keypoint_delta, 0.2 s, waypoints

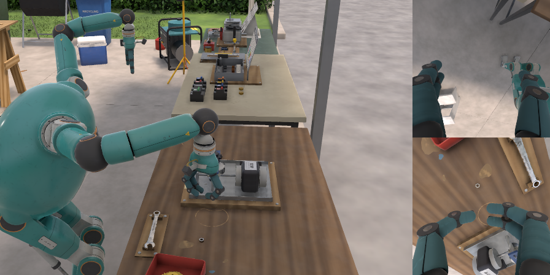R -9 685 1026, -2 100 0, -81 -2 59, 16, tips 0 -17 129, 12 16 131, -12 16 131. L -364 591 2012, 0 100 0, 23 0 -97, 126, tips 0 75 145, 12 -74 147, -12 -74 147. Base. Camera 829, 0 44 90, 100 0 0

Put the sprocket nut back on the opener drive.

R496540481497500499509501499t500501499i500500500m500500500 L500500500
